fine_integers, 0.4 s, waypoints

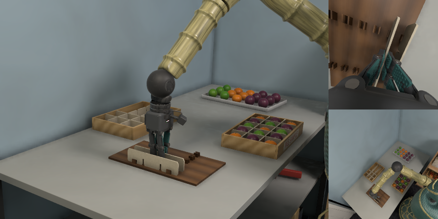R 682 169 823, 0 0 -100, 22 97 0, 6. Base. Camera 255 1309 1321, 33 -90 -28, -94 -35 3
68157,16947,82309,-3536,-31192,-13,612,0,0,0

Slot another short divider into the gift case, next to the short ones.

68176,16943,83088,-3537,-31190,-14,1,1,0,-1
